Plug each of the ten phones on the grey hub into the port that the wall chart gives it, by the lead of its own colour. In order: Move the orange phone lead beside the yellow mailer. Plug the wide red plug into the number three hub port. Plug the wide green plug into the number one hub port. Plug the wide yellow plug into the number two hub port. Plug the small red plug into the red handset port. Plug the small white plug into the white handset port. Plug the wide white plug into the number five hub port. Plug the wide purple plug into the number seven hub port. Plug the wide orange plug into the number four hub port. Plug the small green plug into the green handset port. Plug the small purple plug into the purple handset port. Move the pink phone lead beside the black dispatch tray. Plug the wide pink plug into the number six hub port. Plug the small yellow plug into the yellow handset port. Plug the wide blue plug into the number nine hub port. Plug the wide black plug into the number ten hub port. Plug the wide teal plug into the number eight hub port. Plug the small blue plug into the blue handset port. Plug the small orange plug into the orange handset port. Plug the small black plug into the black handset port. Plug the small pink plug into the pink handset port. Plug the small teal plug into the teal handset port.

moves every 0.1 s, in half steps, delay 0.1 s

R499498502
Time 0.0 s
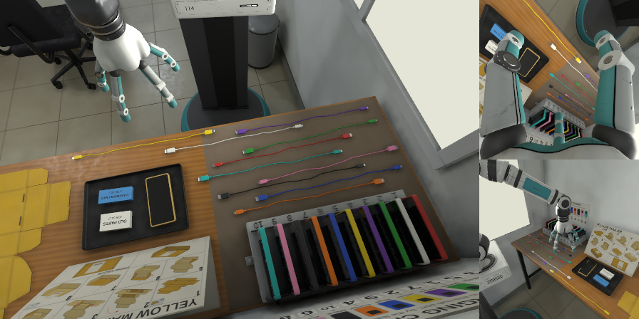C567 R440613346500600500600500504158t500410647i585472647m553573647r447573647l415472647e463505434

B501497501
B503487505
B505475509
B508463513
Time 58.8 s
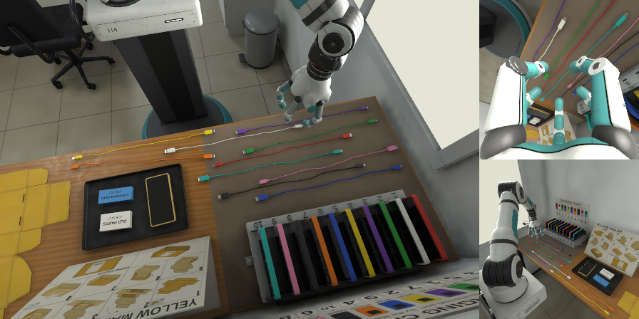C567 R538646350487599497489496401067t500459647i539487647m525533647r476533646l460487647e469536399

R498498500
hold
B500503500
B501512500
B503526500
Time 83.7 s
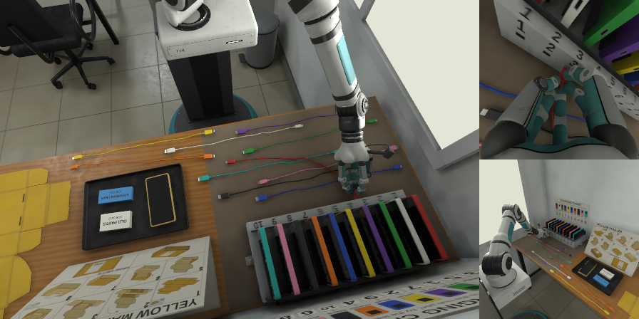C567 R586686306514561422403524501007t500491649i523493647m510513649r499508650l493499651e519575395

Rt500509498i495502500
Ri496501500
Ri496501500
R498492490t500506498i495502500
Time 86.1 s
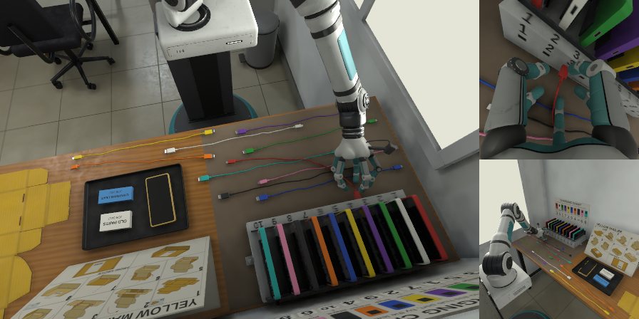C567 R586682309514560421403524501059t500462647i536488647m522530646r478530647l464489646e518570397

R490462535
R489464538
R492476527
hold
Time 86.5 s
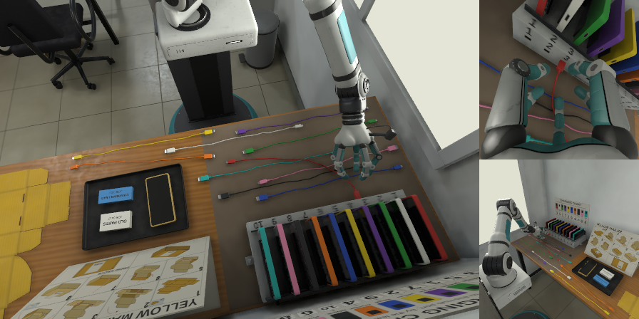C567 R584675316514560421403524501059t500463647i536488647m522530646r478530647l464489646e515564402

hold
hold
R496498501499494504500t500498500i501500500m501501500r499501500l499499500
R496496501499488511500t500495500i504499500m502504500r497503500l496499500
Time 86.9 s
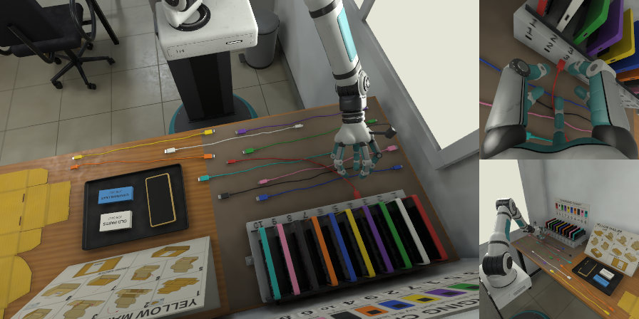C567 R584676316515560422403523499059t500463647i536488647m522530646r478531647l464488646e515563402

R498496500498480517500
R498496500497474521500t500497500l497499500
R496498501496472524500m501501500
R497498503496472524500
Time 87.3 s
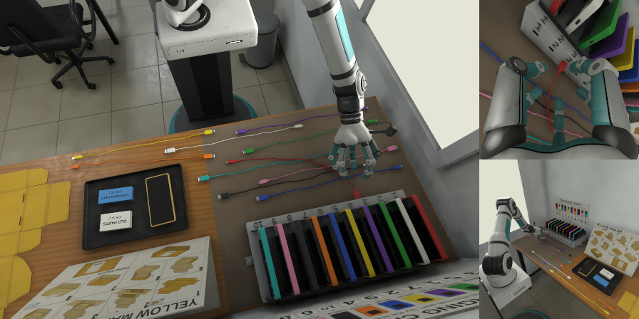C567 R584676315519561423402507482067t500458647i539487647m524534646r476533647l461487646e514562401

R497496503498474523500
R492496502498474523500
R483498504498472523500
R475498508498472525500
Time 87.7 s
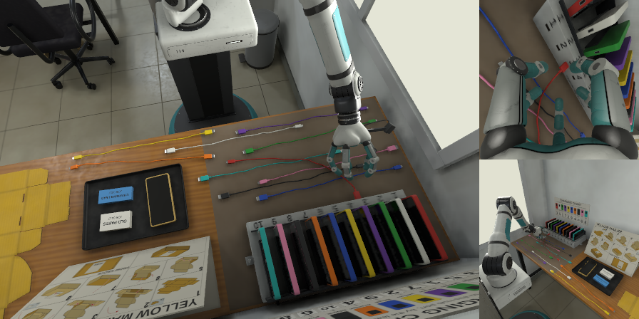C567 R583676316523563426408489462067t500458647i539487647m524533646r475533647l461487647e511560401

R473496507498474525500
R473498509498474523500
R473496509498474523500
R471496507498474523500
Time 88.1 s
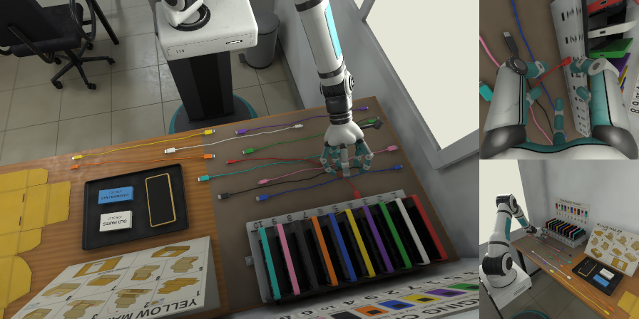C567 R577676318526567430421472445067t500458647i539487647m524533646r475533647l461487647e508556401

R471496507498472523500
R471498509498472523500
R473498509498472523500
R473498507498472523500
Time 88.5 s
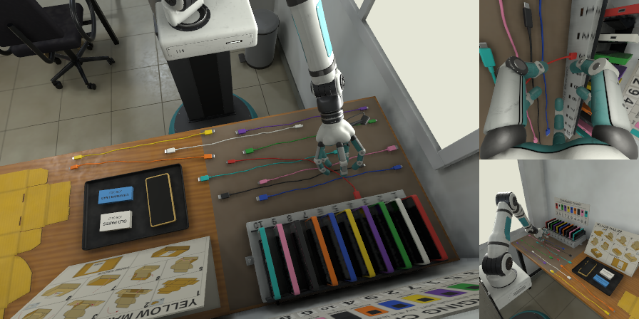C567 R572676319528570434441458431067t500458647i539487647m524533646r475533647l461487647e504552401

R471498507497472521500
R471496509497472521500
R471498509497472521500
R473498509497470521500
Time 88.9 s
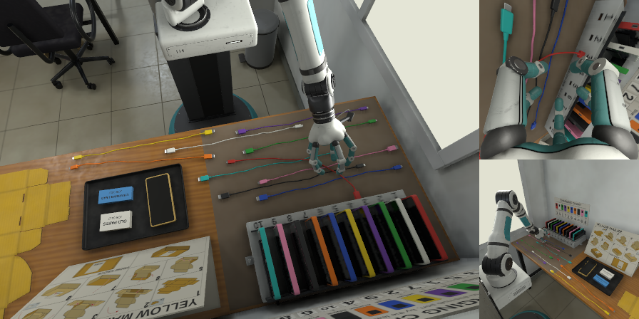C567 R566676321530573439465449421067t500458647i539487647m524533646r475533647l461487647e499549401

R471498507497470521500
R471498507497472521500
R471496509495470520500
R471498509495470520500
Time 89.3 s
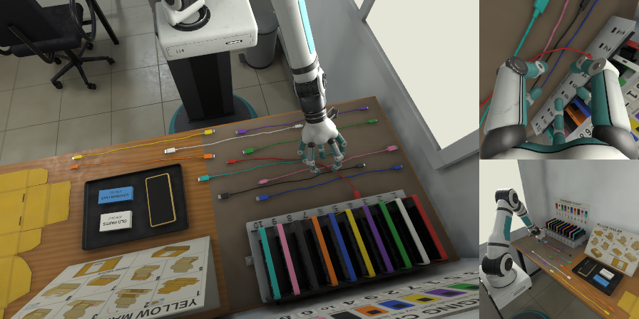C567 R561675323531577444493443418067t500458647i539487647m524533646r475533647l461487647e495547401

R469498508497470519500
R471498507497470519500
R471498509497470519500
R471498509497470519500
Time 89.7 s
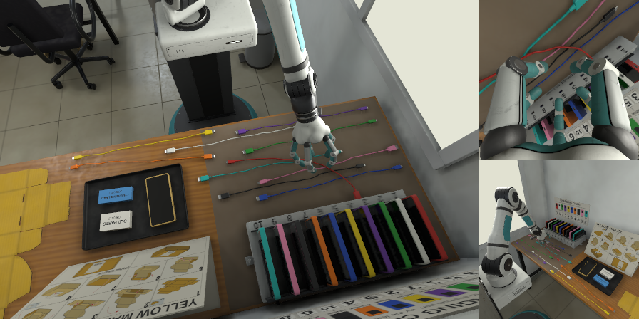C567 R555676324532580449520441422067t500458647i539487647m524533646r475533647l461487647e492544401

R471498509496468517500
R469500508496468517500
R469500508496470517500
R471498509496470517500
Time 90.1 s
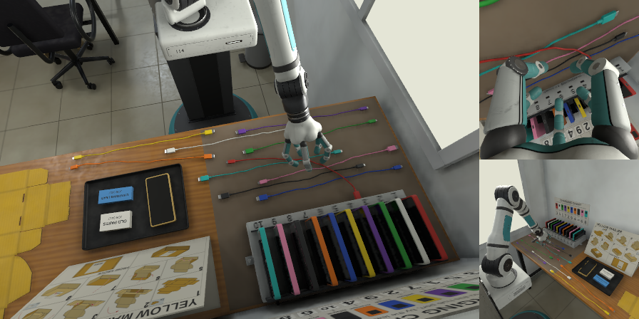C567 R549675326532583454546444431067t500458647i539487647m524533646r475533647l461487647e488542401

R469498510496468517500
R469500510496468517500
R469500508496468516500
R471498507496468516500
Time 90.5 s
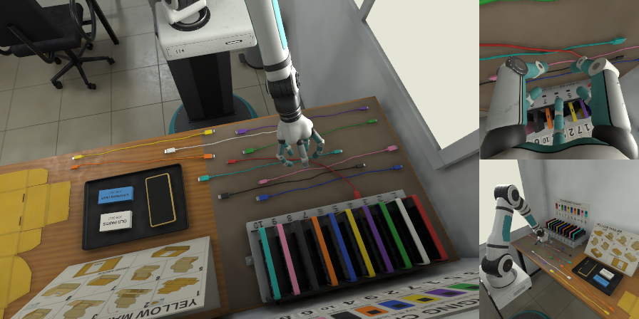C567 R544675328532585458566448445067t500458647i539487647m524533646r475533647l461487647e485541401

R469500510496468516500
R469500510496468516500
R469498510496468516500
R469498508495466514500
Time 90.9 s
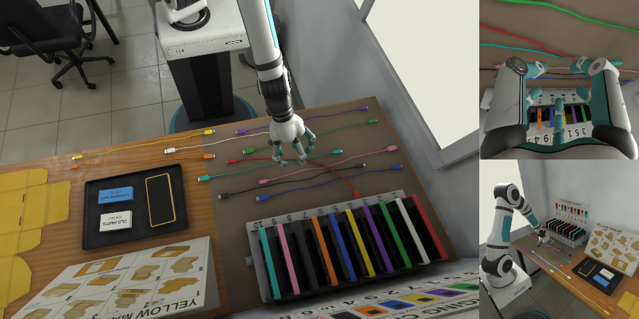C567 R538675329532588463583456465067t500458647i539487647m524533646r475533647l461487647e482539402

R469500508497466513500
R471500509497466513500
R471500509495466514500
R471498509495468514500
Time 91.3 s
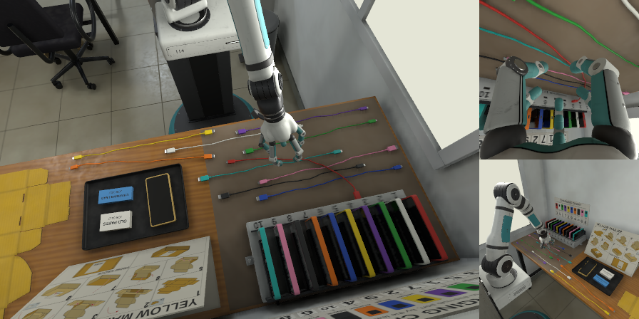C567 R531676331531590470594466493067t500458647i539487647m524533646r475533647l461487647e478538402

R469498508497468513500
R469500508497466513500
R471500509497466513500
R471498509497466511500
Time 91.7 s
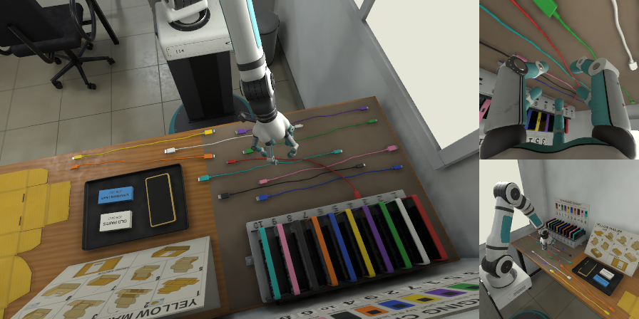C567 R525676333529592475595475518067t500458647i539487647m524533646r475533647l461487647e476537402

R471498509497466511500
R471498509497466511500
R471498509499466511500
R471498507499464511500
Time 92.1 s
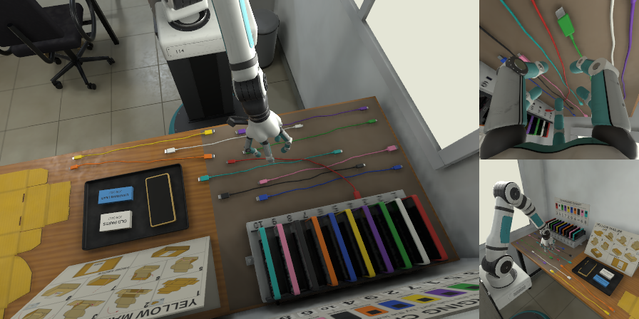C567 R520676335527594479590483540067t500458647i539487647m524533646r475533647l461487647e474536403

R471498507497464511500
R471498509499466511500
R471498509498466509500
R471498507498464509500
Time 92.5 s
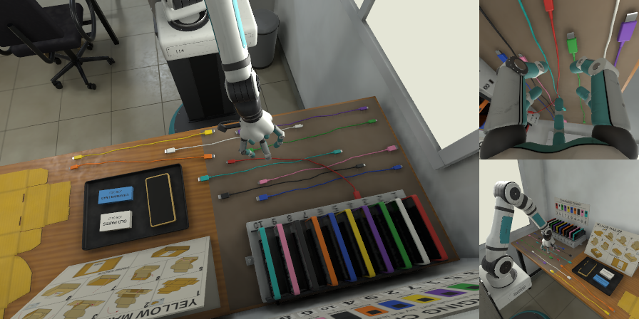C567 R513676337524596486575491565067t500458647i539487647m524533646r475533647l461487647e471535403

R471498507498464509500
R473498509500466508500
R475500508500466508500
R479502505500464508500
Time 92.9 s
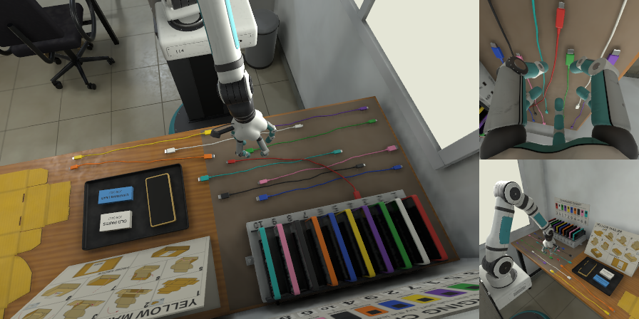C567 R508676338521597491555495583067t500458647i539487647m524533646r475533647l461487647e469535403

R488506503502464508500
R496508501502466508500
R499510502502466508500
R499510502502466508500
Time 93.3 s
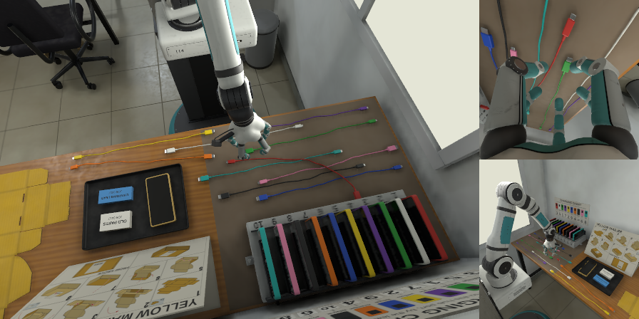C567 R506677339517598497534497594067t500458647i539487647m524533646r475533647l461487647e470536400

R498508500502470508500
R498506500501474506500
R498504500501482504500
R498502500500490502500
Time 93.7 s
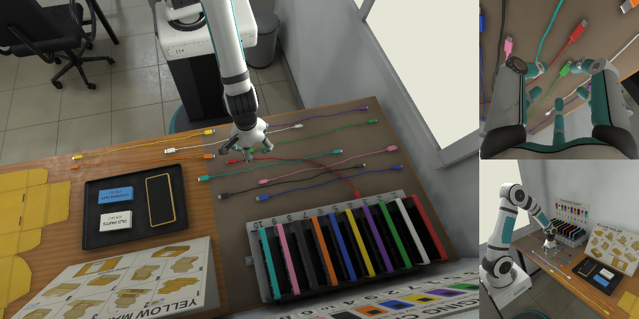C567 R506680339513599502513496599067t500458647i539487647m524533646r475533647l461487647e472539397

hold
R499500502500498500500
hold
hold
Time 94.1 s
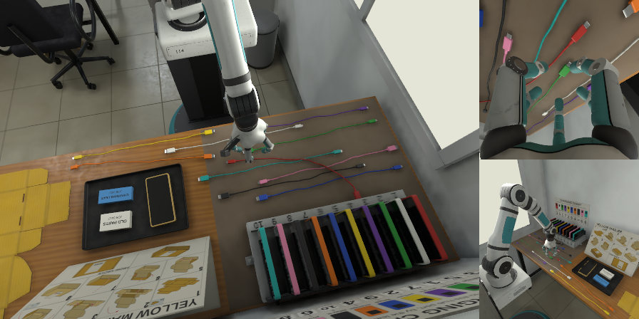C567 R506680339512599503510496599067t500458647i539487647m524533646r475533647l461487647e473539397

hold
R504510507500498500500
R509520512500496500500
R512522514500494500500
R509518510
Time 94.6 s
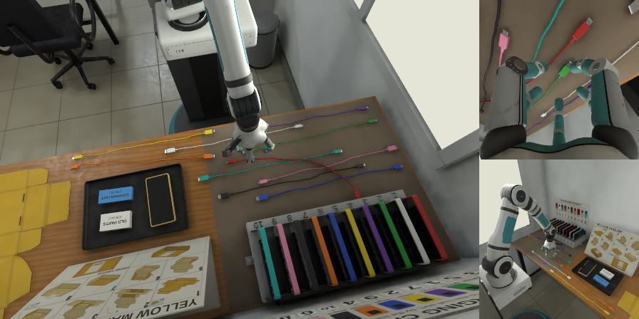C567 R508683340511599503508496600067t500458647i539487647m524533646r475533647l461487647e475541395

R503518505500498498500
R499520502
R497520503
R498516500
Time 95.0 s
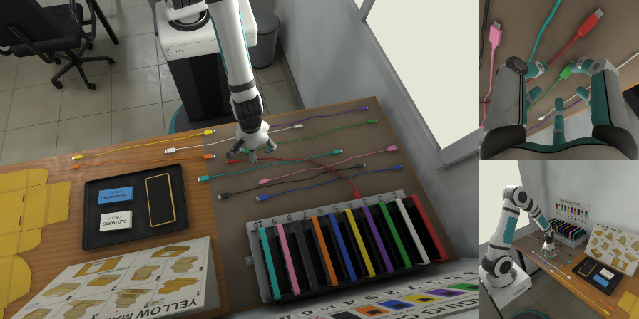C567 R509688341512599503506496600067t500458647i539487647m524533646r475533647l461487647e476543393

R498510500
hold
Ri502498502
R501506504
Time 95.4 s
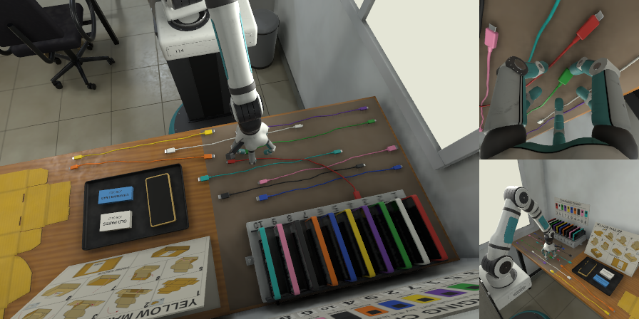C567 R509689341511599502506497600067t500458647i538489645m524533646r475533647l461487647e476543392

Rt500502500i501498502m499499500r501498500l501501500
R501506504502500500500t500506500i498500502m497496500r503496500l505502500
R501506504500500500500
R500506502500500500500t500506500i497500501m497496500r503496500l505501500
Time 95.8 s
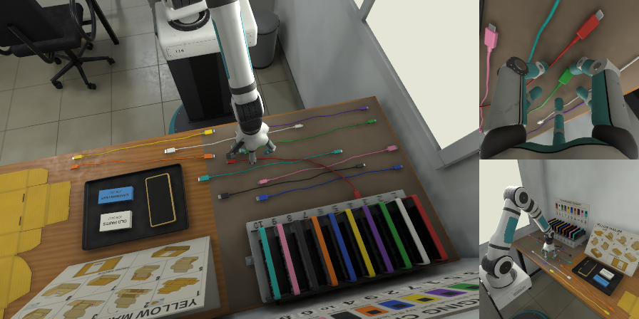C567 R509689341510599502506497600062t500462647i538488645m523532646r477531647l463488647e477543392

R501508504500498502500t500506500m497496500r503496500l505501500
R501508504500498502500t500505500i496500501m497496500r503496500l505501500
R501506504500500500500t500506500m497496500r503496500l505502500
R501506504500500500500t500505500m497496500r503496500l505502500
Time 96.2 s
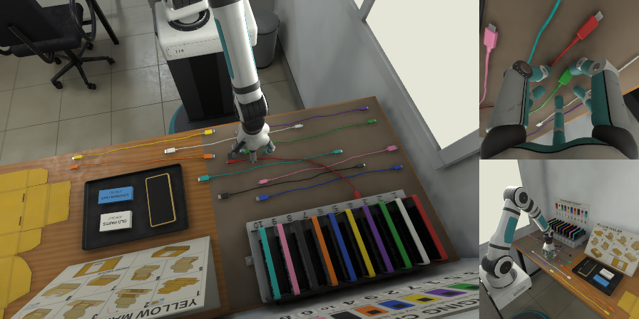C567 R509689341507600502506498600050t500468647i538489646m520527646r480527647l468490647e478543393

R501508504500500502500t500505500m497496500r503496500l505502500
R501508504500500502500t500505500i496500501m497496500r504496500l505501500
R501508504500500500500t500505500m497496500r504496500l505501500
R501508504500500500500t500505500m497496500r504496500l505502500
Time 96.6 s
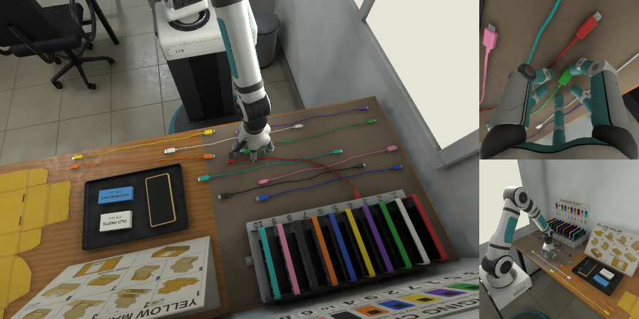C567 R509689341504600501506499600038t500475647i537489646m516523647r484522647l474491647e479544393

R501508504500500502500t500505500i495501500m497496500r503495500l505502500
R503508503500500502500t500505500m497496500r503495500l505502500
R502508501500500500500t500506500m497496500r503495500l505502500
R500508502500500500500t500506500m497496500r503495500l505502500
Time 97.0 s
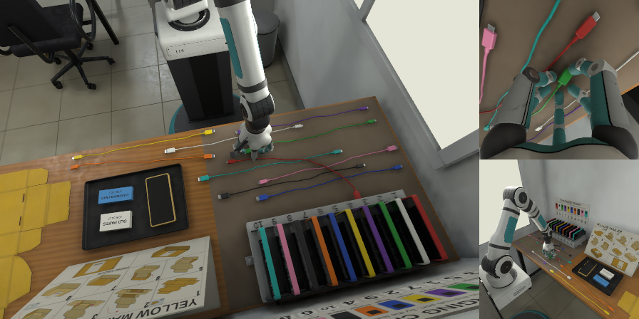C567 R509689341501600500506500600028t500480647i537489646m514519647r487518647l479493647e480544393

R501508504500500500500t500506500m497496500r504495500l505502500
R501508504500500500500t500506500m497496500r504495500l505502500
R501508504500500502500t500501499m497496499r504495499l506502499
R501510504500500502500i500499500m500499499r504494499l506502499
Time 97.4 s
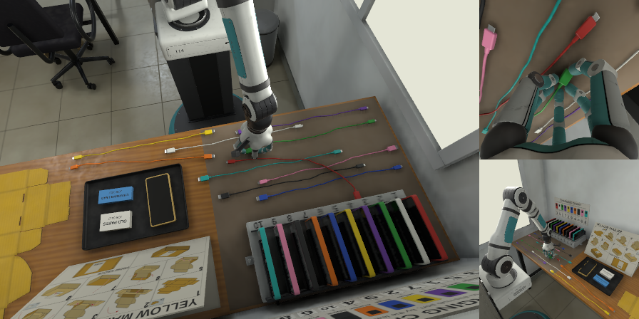C567 R509690341498600499507501600016t500486648i536489646m510515647r491513648l485495647e481544393

Rr504494499l506501500
R501508504500500498500r504494499l505501500
Ri501499501r505493501l505502500
Ri502499501r505493501l507503502
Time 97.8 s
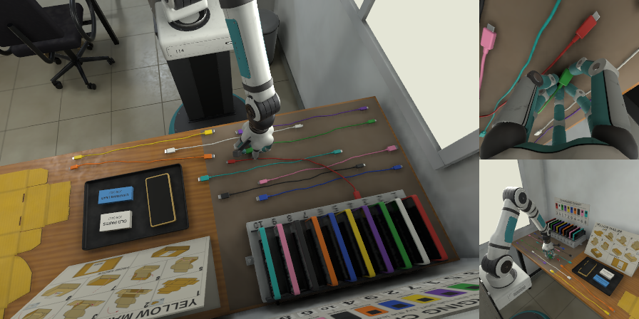C567 R509690341496600499506502600013t500485647i538488646m511514646r494509648l490496647e482544393

Rm500501500r504493500l507503501
Rr500498498l508504499
Rt500502499i496501500m498498499r501493497l506503496
Rt500506497i491502498m495493496r504488493l510504492
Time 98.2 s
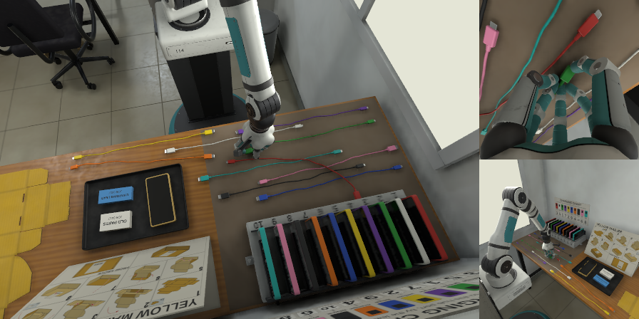C567 R510690341497600498506502600012t500485647i541487646m511515646r499507650l494497650e481544393

Rl510504492
Ri491502498
R497508503t500505497i491503498m495495497r505489494l511505493
R497506503t500506497i490503498m494494496r505488493l513506492
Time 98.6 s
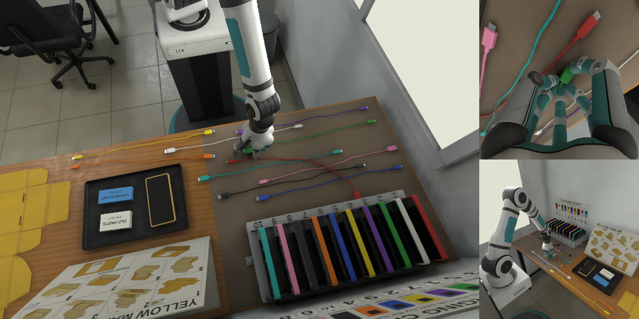C567 R510690341496600498506502600007t500487646i539487645m510511645r499506649l494497649e481544393

Ri488504497r506487492l514506491
R496504501t500507496i488504497m493493495r507486491l515507490
Rt500508496i487504497m493492494r508485490l516506490
R497500503500500500500t500508495i487504497m492491493r509484489l517507489
R499490504499500504500t500509495i486504497r509483488l518507488
